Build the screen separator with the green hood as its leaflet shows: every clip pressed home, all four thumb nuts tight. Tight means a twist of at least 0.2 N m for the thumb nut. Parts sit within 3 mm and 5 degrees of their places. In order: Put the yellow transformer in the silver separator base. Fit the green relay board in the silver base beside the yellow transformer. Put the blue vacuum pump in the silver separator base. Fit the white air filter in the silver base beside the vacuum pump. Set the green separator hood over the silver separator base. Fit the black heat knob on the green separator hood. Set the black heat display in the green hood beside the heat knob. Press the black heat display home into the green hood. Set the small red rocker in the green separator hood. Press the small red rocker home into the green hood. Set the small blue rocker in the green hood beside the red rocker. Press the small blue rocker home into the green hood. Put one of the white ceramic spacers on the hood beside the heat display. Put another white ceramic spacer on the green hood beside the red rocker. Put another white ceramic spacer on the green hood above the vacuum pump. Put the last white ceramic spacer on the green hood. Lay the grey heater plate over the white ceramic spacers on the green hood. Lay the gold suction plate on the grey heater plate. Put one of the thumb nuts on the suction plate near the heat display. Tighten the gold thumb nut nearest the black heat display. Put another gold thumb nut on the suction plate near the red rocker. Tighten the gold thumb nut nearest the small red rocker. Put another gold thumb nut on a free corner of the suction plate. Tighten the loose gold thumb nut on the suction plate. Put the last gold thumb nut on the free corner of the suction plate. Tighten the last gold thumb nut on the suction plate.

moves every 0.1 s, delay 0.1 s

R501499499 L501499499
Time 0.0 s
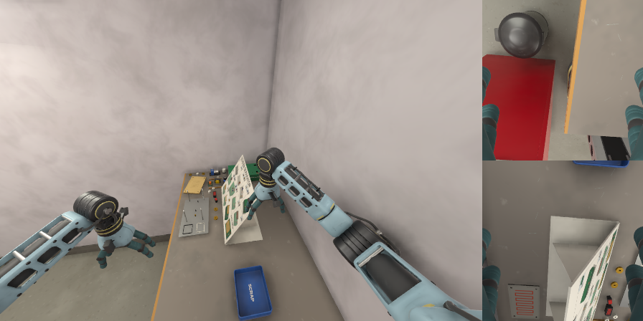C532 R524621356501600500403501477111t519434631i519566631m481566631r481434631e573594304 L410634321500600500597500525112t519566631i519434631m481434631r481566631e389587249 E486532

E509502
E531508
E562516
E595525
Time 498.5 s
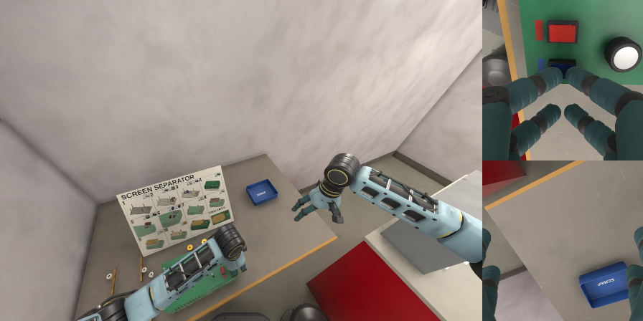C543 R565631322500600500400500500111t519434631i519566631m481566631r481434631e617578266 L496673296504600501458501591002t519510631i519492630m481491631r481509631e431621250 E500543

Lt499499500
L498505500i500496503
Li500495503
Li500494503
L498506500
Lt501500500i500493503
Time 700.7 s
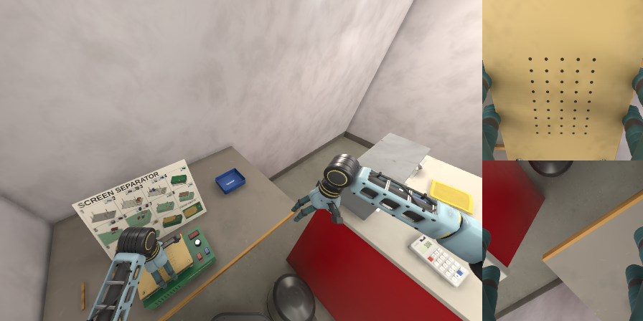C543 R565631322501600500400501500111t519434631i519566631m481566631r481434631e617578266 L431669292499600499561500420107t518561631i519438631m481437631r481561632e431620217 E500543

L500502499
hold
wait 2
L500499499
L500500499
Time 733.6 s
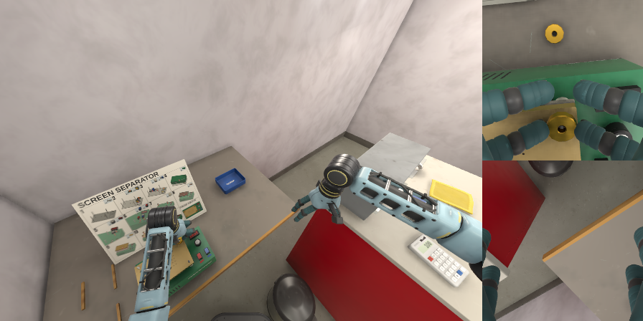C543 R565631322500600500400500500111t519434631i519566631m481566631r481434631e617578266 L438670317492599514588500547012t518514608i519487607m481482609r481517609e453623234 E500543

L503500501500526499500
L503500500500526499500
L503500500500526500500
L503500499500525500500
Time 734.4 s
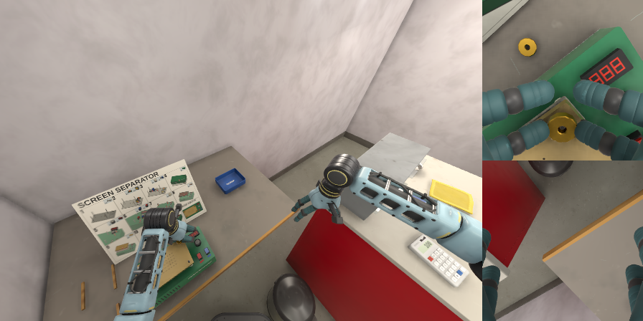C543 R565631322500600500400500500111t519434631i519566631m481566631r481434631e617578266 L441670318501599516600501492012t518514608i519487607m481482609r481517609e442624233 E500543

L503499498500526499500
L503500498500526500500
L503500497500526500500
L503500497500525500500
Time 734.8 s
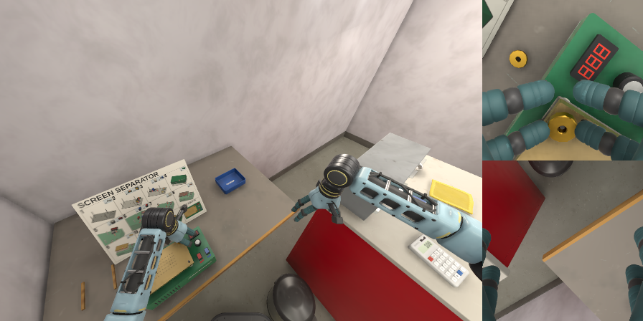C543 R565631322500600500400500500111t519434631i519566631m481566631r481434631e617578266 L442670317506599515592500460012t518514608i519487607m481482609r481517609e435623233 E500543

L503500497500525499500
L503499497500526499500
L502499497500526500500
L502499496500526500500
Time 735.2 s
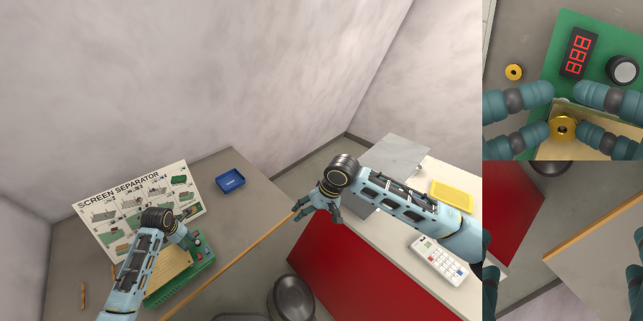C543 R565631322500600500400500500111t519434631i519566631m481566631r481434631e617578266 L443670317510599513579500439012t518514608i519487607m481482609r481517609e431623234 E500543

L502500496500525500500
L502500496500525500500
L502500496500526500500
L501500495500526499500
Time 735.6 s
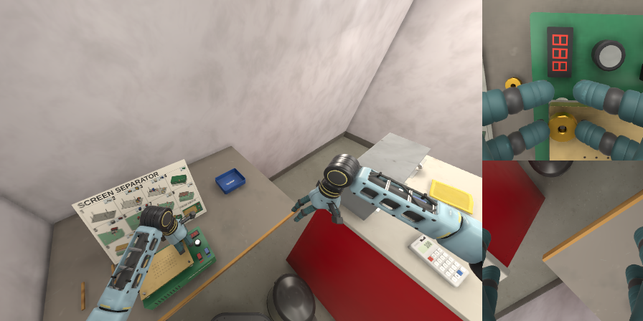C543 R565631322500600500400500500111t519434631i519566631m481566631r481434631e617578266 L444670316512599510558501419012t518514608i519487607m481483609r481517609e426622235 E500543

L500500495500526499500
L500500495500525500500
L500500495500525500500
L500499495500525500500
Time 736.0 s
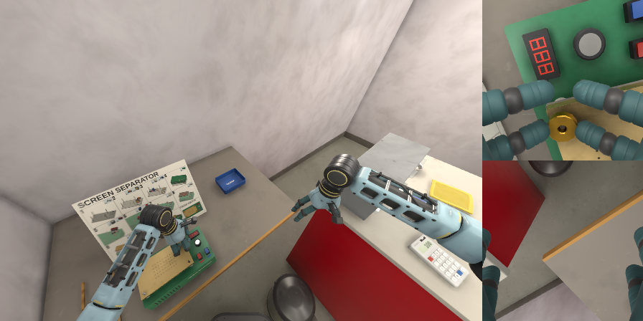C543 R565631322500600500400500500111t519434631i519566631m481566631r481434631e617578266 L445670314515599505529501404012t518514608i519487607m481483609r481517609e420620237 E500543

L500499495500526500500
L500499495500526500500
L500500495500526499500
L499500495499525499500
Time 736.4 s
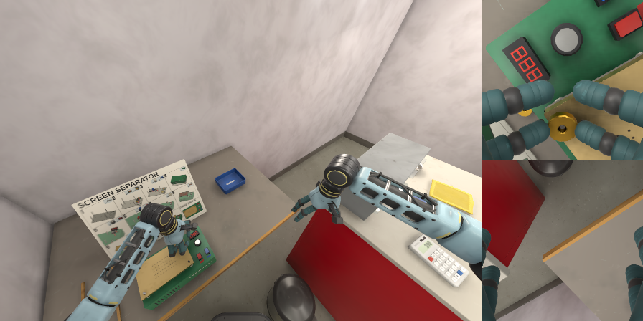C543 R565631322500600500400500500111t519434631i519566631m481566631r481434631e617578266 L445670313515599501504501400012t518514608i519487607m481483609r481517609e417619238 E500543

L499500495499525500500
L498500495500525500500
L498500495500524500500
L499500497500518500500
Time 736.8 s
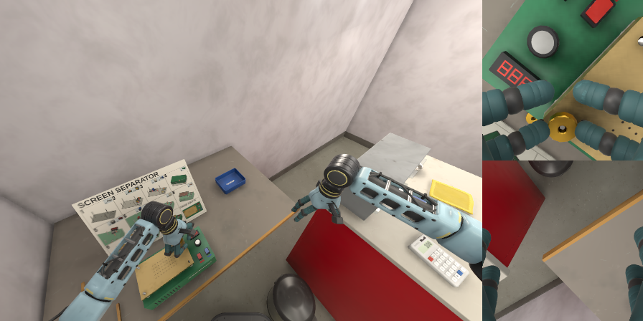C543 R565631322500600500400500500111t519434631i519566631m481566631r481434631e617578266 L445670312515599496472500404012t518514608i519487607m481483609r481517609e412616241 E500543

L499500498
hold
hold
hold
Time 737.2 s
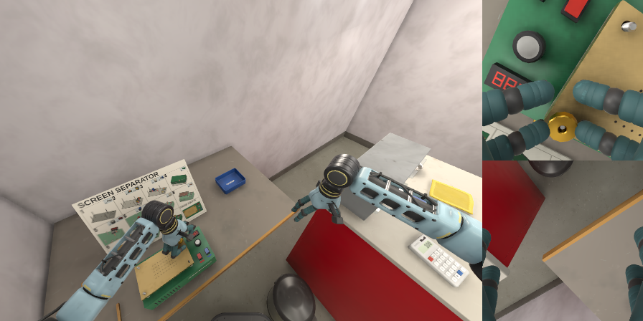C543 R565631322500600500400500500111t519434631i519566631m481566631r481434631e617578266 L445671311514599494461500408012t518514608i519487607m481483609r481517609e411616242 E500543

hold
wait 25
L499500497500509500500
L498500496500520500500
L496500494500535500500
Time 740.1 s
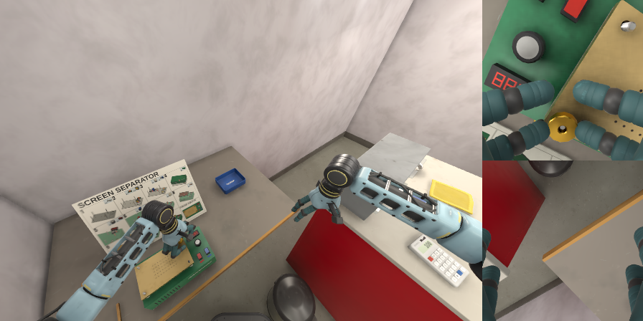C543 R565631322500600500400500500111t519434631i519566631m481566631r481434631e617578266 L445671311514599494457500410012t518514608i519487607m481483609r481517609e410615242 E500543

L494500493500546500500
L492500493500553500500
L491501494500555500500
L490501495499556500500
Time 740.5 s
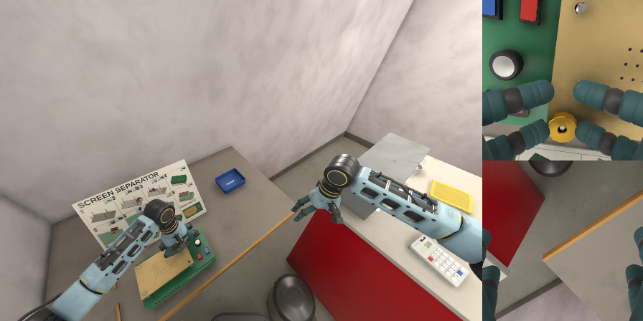C543 R565631322500600500400500500111t519434631i519566631m481566631r481434631e617578266 L443671309509599488419500442012t518514608i519487607m481482609r481517609e405611246 E500543

L489500496499557500500
L489500498499557500500
L489500499500557500500
L489500501500557500500
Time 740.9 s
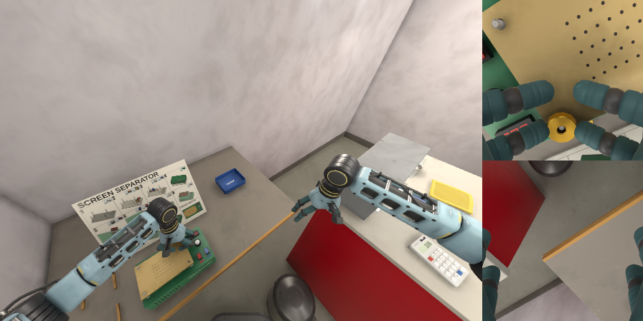C543 R565631322500600500400500500111t519434631i519566631m481566631r481434631e617578266 L440671308500599485400500502012t518514608i519487607m481482609r481517609e400607251 E500543

L489501502500557500500
L490501504500557500500
L490500505500557500500
L492500506500557500500
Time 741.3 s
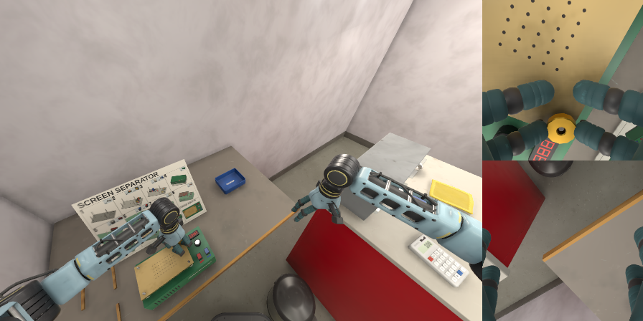C543 R565631322500600500400500500111t519434631i519566631m481566631r481434631e617578266 L437671309491599487417500555012t518514608i519487607m481482609r481517609e397603254 E500543

L493500507500557500500
L495500508500557500500
L495500509500555500500
L497500508501548500500
